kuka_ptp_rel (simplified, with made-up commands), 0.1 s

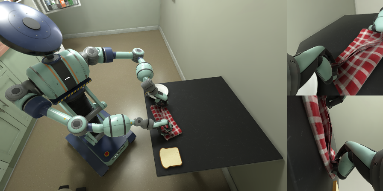R joints 70 -10 -87 42 12 -20 18, 738 197 24, 75 0 -66, 28 91 32, 0, tips 18 37 106, 19 50 108, 7 45 63, -10 43 56. L joints 60 62 -70 108 38 -75 89, 578 347 11, 9 -12 -99, -80 -59 0, 0, tips 18 -37 106, 20 -51 108, 6 -45 63, -10 -43 56. Torso joints 262. Camera 884 -186 826, -44 50 -75, 78 62 -5

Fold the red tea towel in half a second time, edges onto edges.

R: PTP_REL {A1 0.66, A2 -0.31, A3 -0.38, A4 -0.42, A5 1.20, A6 0.04, A7 -0.43}
L: PTP_REL {A1 -0.01, A2 -0.10, A3 0.15, A4 -0.61, A5 0.11, A6 0.25, A7 0.01}
